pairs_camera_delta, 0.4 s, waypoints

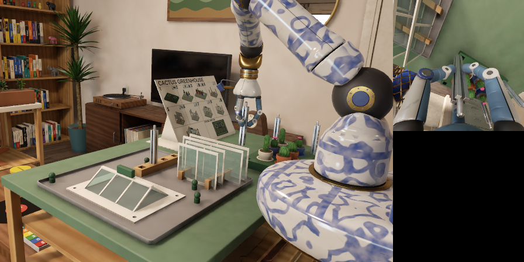R 163 -29 1135, -6 97 24, 58 -17 80, 15, tips 0 -14 145, 15 8 146, -14 8 146. Base. Camera 410, 6 -97 -25

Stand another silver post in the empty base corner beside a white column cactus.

position x=+23 y=+31 z=+18 rotation rx=+0.3 ry=+0.1 rz=-0.1 grip=-15 thumb thumb_x=+0 thumb_y=+8 thumb_z=-4 index index_x=-16 index_y=-6 index_z=-8 middle middle_x=+14 middle_y=-7 middle_z=-8 | base forward=+0 left=+0 turn_left=+0.0
